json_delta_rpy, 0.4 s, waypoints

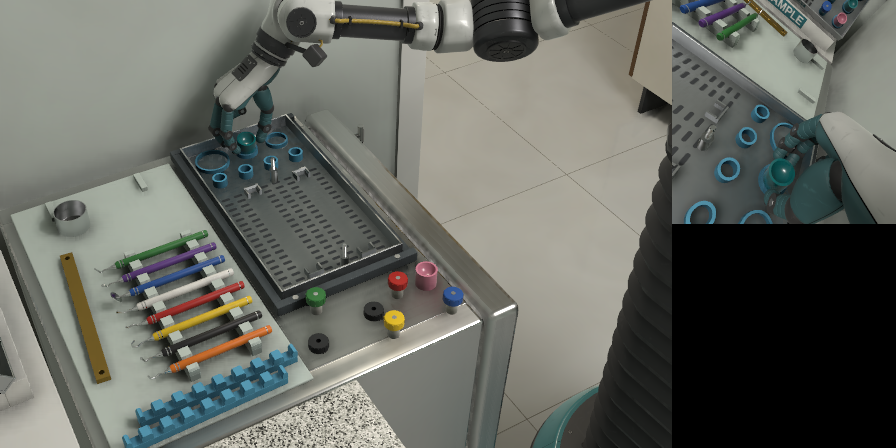R 543 -610 31, 1 3 -100, 100 -7 1, 31, tips 15 24 124, 24 70 125, 6 69 125, -10 41 59, -22 39 54. Base. Camera 1056 464 901, -40 -63 -67, -84 55 -1

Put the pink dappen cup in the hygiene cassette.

{"arm": {"position": {"x": -0.8, "y": 2.6, "z": 25.0}, "rotation": {"roll": 0.0, "pitch": 0.0, "yaw": 0.3}, "grip": 0.39, "thumb": {"thumb_x": 0.0, "thumb_y": -3.3, "thumb_z": 0.0}, "index": {"index_x": -0.4, "index_y": 3.1, "index_z": 0.0}, "middle": {"middle_x": 0.4, "middle_y": 3.4, "middle_z": 0.3}, "ring": {"ring_x": 0.0, "ring_y": -0.4, "ring_z": 5.0}, "little": {"little_x": 0.2, "little_y": 0.2, "little_z": 4.9}}}
